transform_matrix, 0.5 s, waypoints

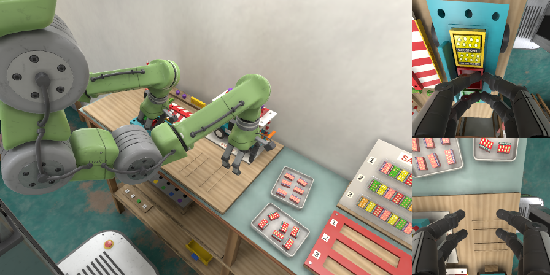R 463 -322 124, 0 0 -100, -100 -1 0, 50, tips 19 -33 147, 18 33 147, -18 33 147, -18 -33 147. L 408 24 100, 0 36 -93, -100 -4 -1, 0, tips 18 8 147, 18 -7 146, -18 -6 146, -18 6 146. Base. Camera -24 -585 732, 56 46 -69, 66 -75 4
right matrix: 0.006 -1.000 0.003 0.463 -1.000 -0.006 0.003 -0.322 -0.003 -0.003 -1.000 0.124; gripper: 0.050; thumb: 0.019 -0.033 0.147; index: 0.018 0.033 0.147; middle: -0.018 0.033 0.147; ring: -0.018 -0.033 0.147
left matrix: 0.042 -0.999 -0.003 0.408 -0.934 -0.040 0.356 0.024 -0.355 -0.012 -0.935 0.100; gripper: 0.000; thumb: 0.018 0.008 0.147; index: 0.018 -0.007 0.146; middle: -0.018 -0.006 0.146; ring: -0.018 0.006 0.146
base: 0.000 0.000 0.000

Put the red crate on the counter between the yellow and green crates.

right matrix: 0.006 -1.000 0.003 0.463 -1.000 -0.006 0.003 -0.322 -0.003 -0.003 -1.000 0.123; index: 0.018 0.033 0.146
left matrix: 0.041 -0.999 -0.008 0.409 -0.937 -0.041 0.346 0.025 -0.346 -0.007 -0.938 0.099; gripper: 0.006; thumb: 0.018 0.012 0.147; index: 0.018 -0.010 0.146; middle: -0.018 -0.011 0.146; ring: -0.018 0.009 0.146
